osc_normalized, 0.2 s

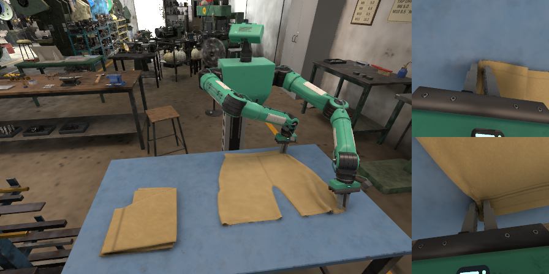R 409 178 815, 0 -1 -100, 1 -100 1, 12. L 833 265 817, 34 1 -94, 1 -100 0, 12. Base. Camera 1361 -388 1564, -84 8 -54, 11 99 -1

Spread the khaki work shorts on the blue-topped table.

[0.002, -0.017, 0.000, 0.000, 0.000, 0.000, 0.85, 0.001, -0.011, 0.000, 0.000, 0.000, 0.000, 0.84, 0.000, 0.000, 0.000]
